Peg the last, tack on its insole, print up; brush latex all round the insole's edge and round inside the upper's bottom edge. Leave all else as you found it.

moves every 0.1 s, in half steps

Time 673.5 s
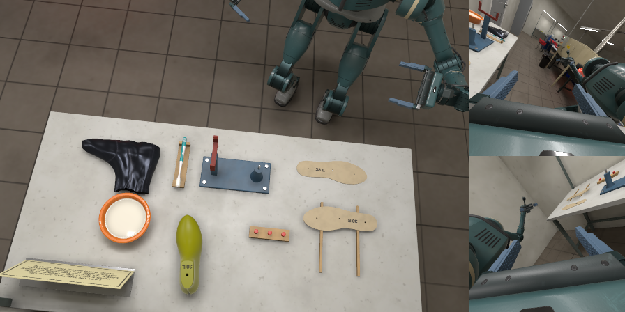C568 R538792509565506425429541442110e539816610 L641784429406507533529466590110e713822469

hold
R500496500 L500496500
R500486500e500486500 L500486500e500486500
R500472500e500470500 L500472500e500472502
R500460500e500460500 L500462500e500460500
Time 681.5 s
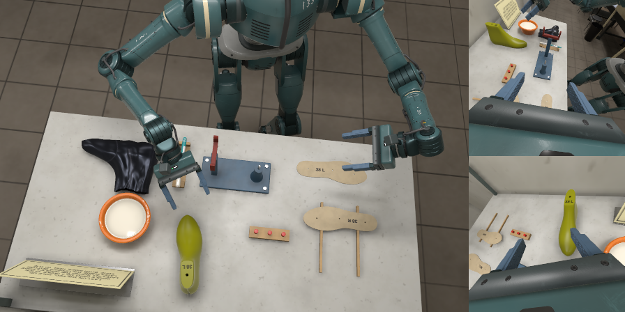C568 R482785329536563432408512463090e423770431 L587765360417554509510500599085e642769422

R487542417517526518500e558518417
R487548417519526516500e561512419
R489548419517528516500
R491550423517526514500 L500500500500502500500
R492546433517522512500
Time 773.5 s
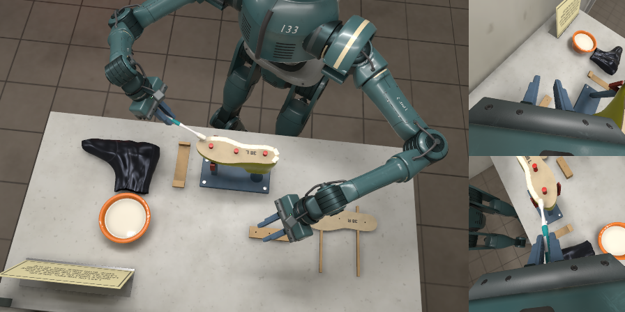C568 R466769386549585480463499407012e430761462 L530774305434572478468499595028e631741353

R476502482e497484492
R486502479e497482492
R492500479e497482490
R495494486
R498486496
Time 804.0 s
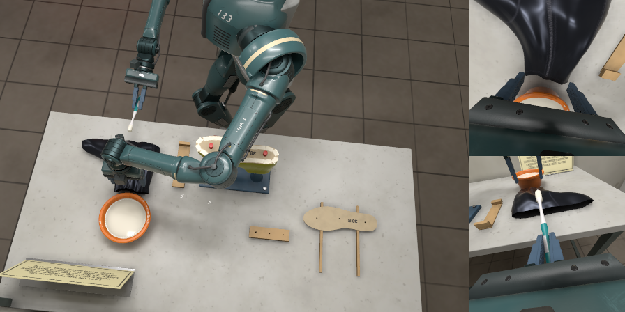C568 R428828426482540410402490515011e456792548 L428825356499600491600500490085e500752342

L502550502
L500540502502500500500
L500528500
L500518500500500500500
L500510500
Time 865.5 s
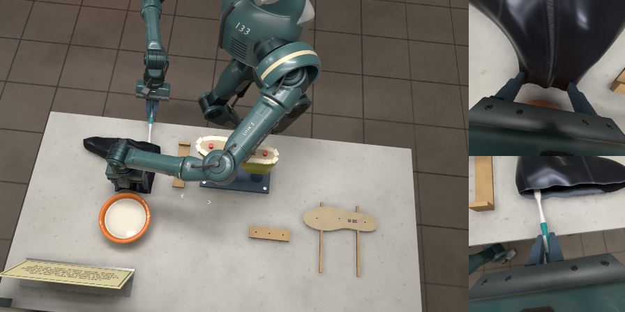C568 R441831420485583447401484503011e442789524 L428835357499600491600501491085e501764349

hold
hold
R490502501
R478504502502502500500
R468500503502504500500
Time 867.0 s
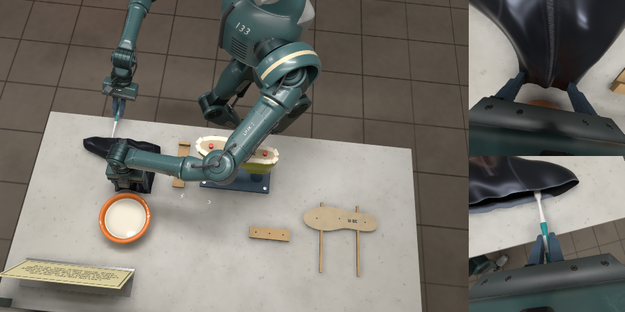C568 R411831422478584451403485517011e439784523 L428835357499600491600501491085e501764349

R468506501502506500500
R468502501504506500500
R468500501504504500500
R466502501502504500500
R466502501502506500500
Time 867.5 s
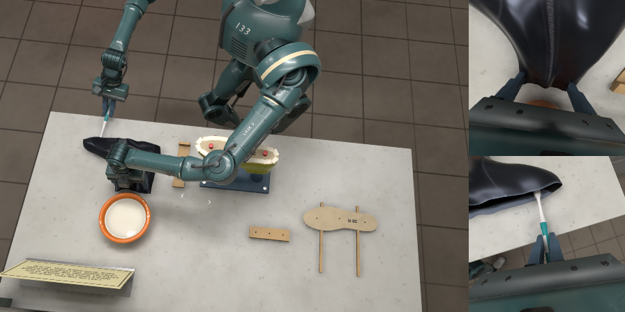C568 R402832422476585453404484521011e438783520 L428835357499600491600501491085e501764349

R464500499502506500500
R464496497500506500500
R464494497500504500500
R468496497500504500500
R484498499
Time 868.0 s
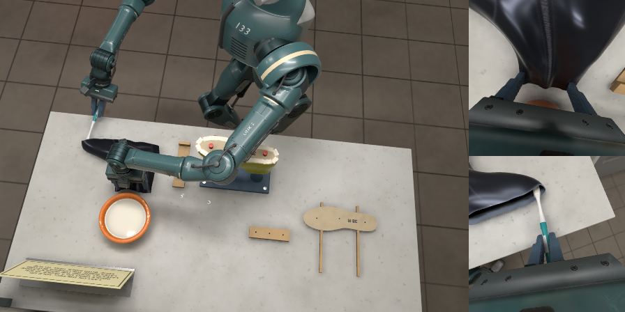C568 R393831421474585454404484525011e436781516 L428835357499600491600501491085e501764349

R504498502
R518498504502498500500
R524500504
R525500510500496500500
R523498518
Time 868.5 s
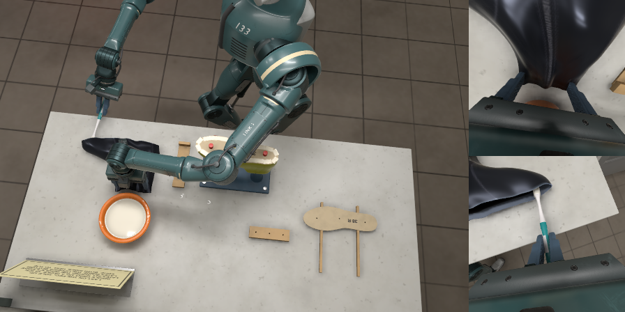C568 R398830424475585454404484523011e437782519 L428835357499600491600501491085e501764349

R522498524
R522498528498498500500
R524496526494496499500
R526496520486494501500
R534500505467494505500
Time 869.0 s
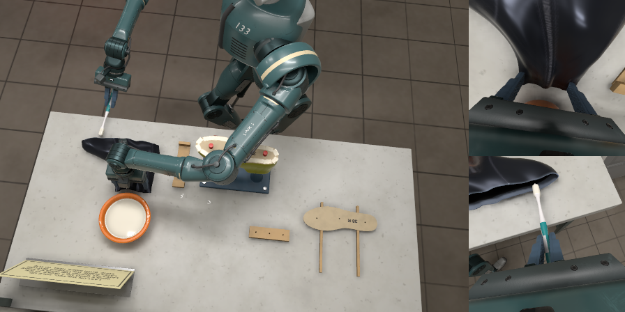C568 R405829430475581446403485521011e439783530 L428835357499600491600501491085e501764349

R541502490451492508500
R546500480443490511500
R546498480443490511500
R539498485453492508500
R525498490467496505500
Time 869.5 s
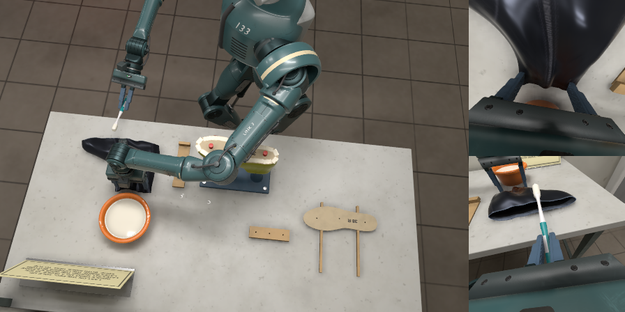C568 R417829426476545414403487521011e452791544 L428835357499600491600501491085e501764349

R513498493482498502500
hold
R500502500
hold
L502504500
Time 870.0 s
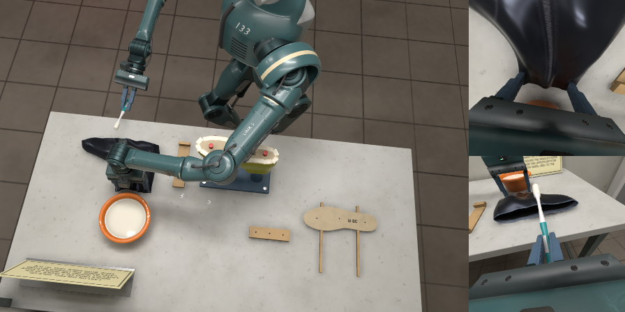C568 R418829425476540412403487521011e454793545 L428835357499600491600501491085e501764349

L502492500
R500500498 L502478498
R509494487500498498500 L500454498500500500497
R522488474503496494500e491502483 L500432500500500500490
R538480455507494489500e487506467 L500420500
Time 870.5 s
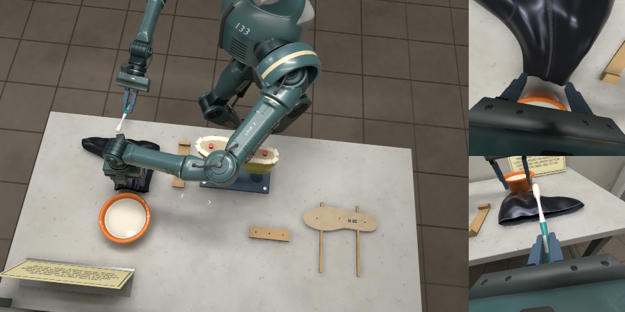C568 R421827421479542412402490519011e453793543 L429823357499600491600500491075e502760347

R552472438509492485500e486512451 L500416498500500500510
R564470431512492483500e485514438 L498414498
R570470430514492483500 L500416500
R574474430517492485500 L500420500
R576478432519492490500 L500426500
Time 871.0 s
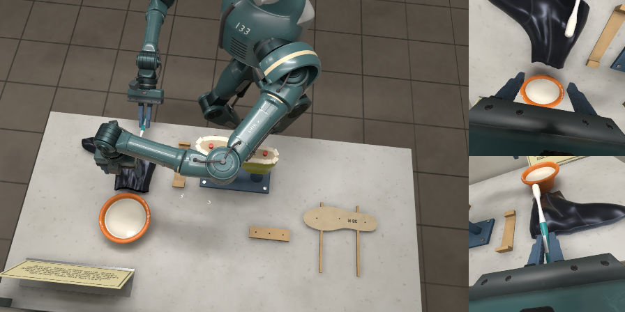C568 R440819403493556418401503510011e449797525 L428800357498600491600501491085e502750345

R580486437521494492500 L500444498
R582496441524496496500 L500464500
R581508445526498504500e505500402 L500484500
R576520453527500510500
R565530464525506516500
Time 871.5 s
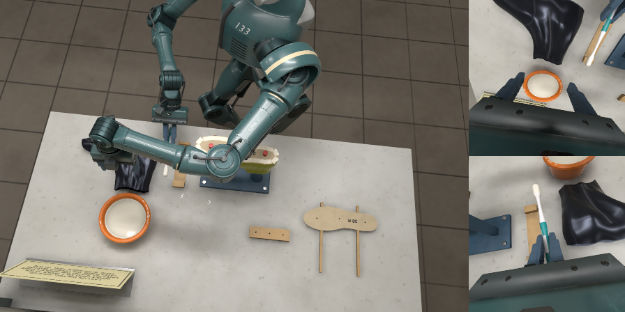C568 R461821388492574433400498509011e450798499 L428793357499600491600501491085e502746345

R553534473520508520500
R536530483513506517500
R521522490507504513500
R508512497503502506500
hold
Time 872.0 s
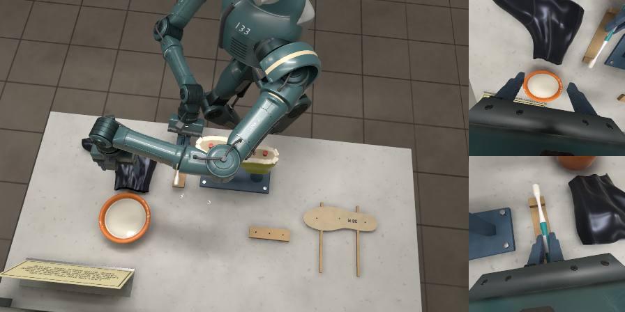C568 R468827384480578441402485513011e456800487 L428793357499600491600501491085e502746345

hold
hold
R500502500
R502508502500500502500
R504514502500500504500e498500502
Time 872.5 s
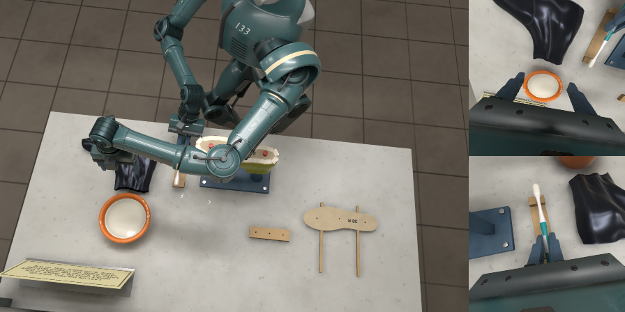C568 R469828385479578441402484513011e456800487 L428793357499600491600501491085e502746345

R504516502500500504500e492494499
R502514502e490492499
R502512500e492492499
R500508500
R500506500
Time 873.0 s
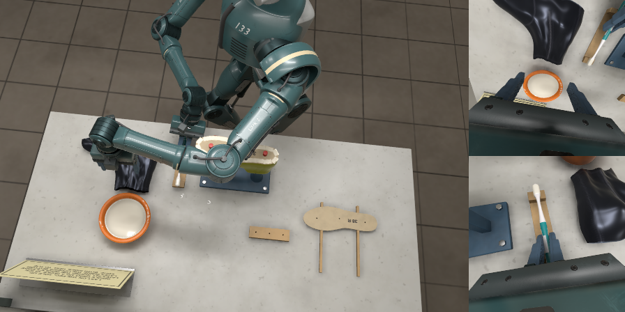C568 R469832385478577440402483513011e454798487 L428793357499600491600501491085e502746345

R500504500
hold
hold
R500500500500500500519
hold
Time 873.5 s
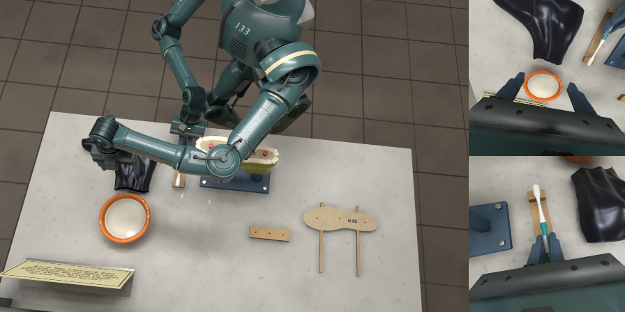C568 R469832385478577441402483513017e455799488 L428793357499600491600501491085e502746345

hold
hold
hold
hold
R500494500500500500505
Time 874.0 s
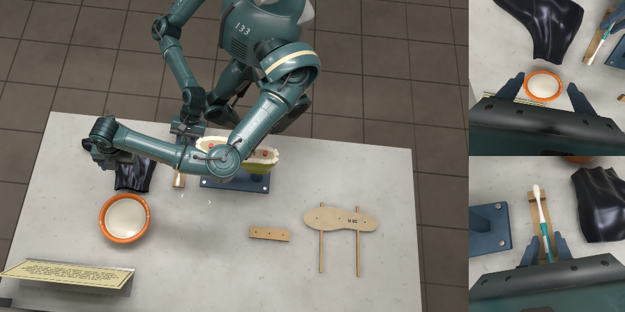C568 R469832385478577441402483513030e455799488 L428793357499600491600501491085e502746345

R502486502
R502472504500500500514
R501458508
R503446516498502498528
R506440529494508495500
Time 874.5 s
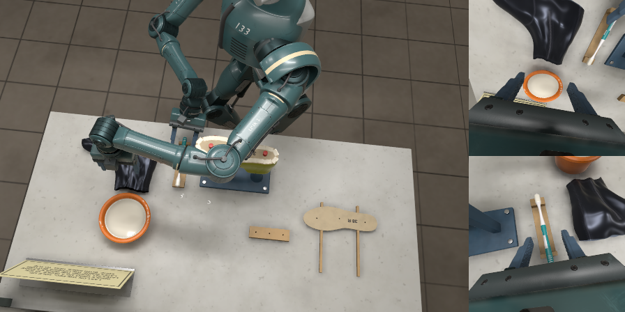C568 R470821388478577440402484515061e452796488 L428793357499600491600501491085e502746345

R504436543491512493540
R503432553489516489532
R505434559487518487536
R505436559487518489500
R504446551489516491500
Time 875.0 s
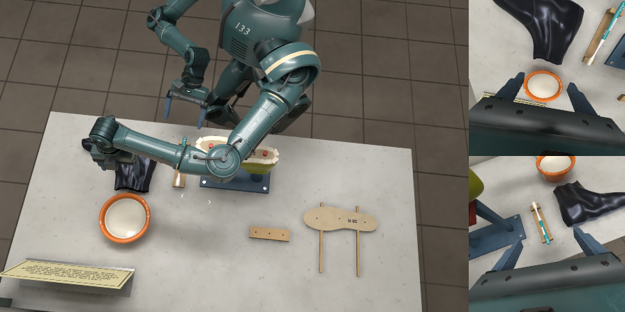C568 R471803403476572435405496530106e450797496 L428793357499600491600501491085e502746345

R503462534493512493500
R502478518496506496500
hold
R500498502
R500500500
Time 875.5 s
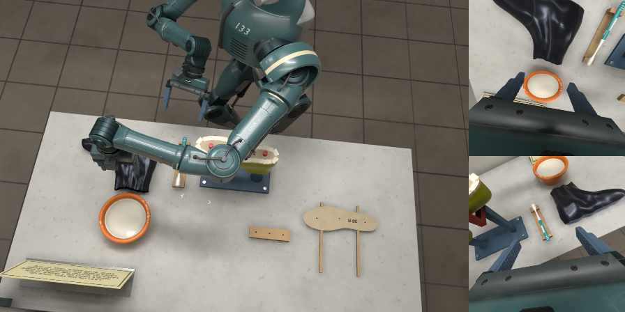C568 R472799407476571434406500534110e450798498 L428793357499600491600501491085e502746345

hold
hold
hold
hold
hold
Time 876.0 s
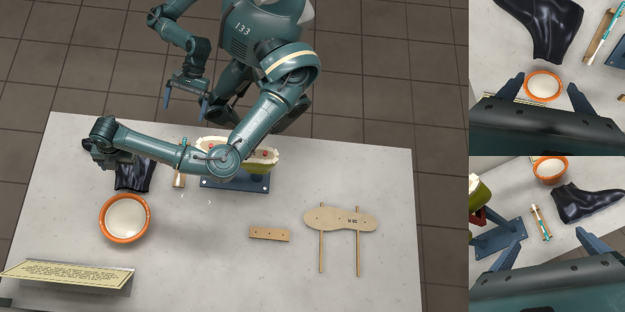C568 R472799407476571434406499534110e450798498 L428793357499600491600501491085e502746345

hold
hold
hold
hold
hold
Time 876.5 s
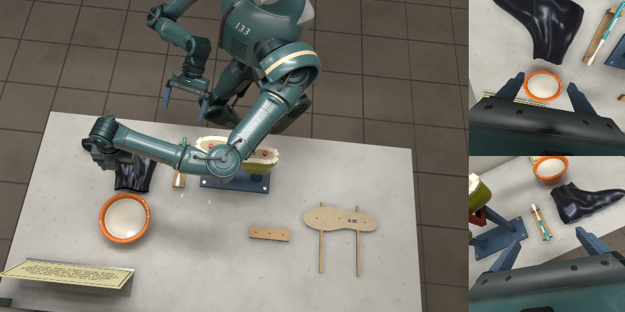C568 R472799407476571434406499534110e450798498 L428793357499600491600501491085e502746345

hold
hold
hold
hold
hold
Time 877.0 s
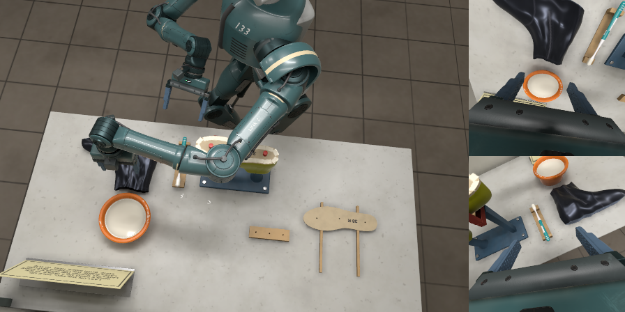C568 R472799407476571434406499534110e450798498 L428793357499600491600501491085e502746345

done
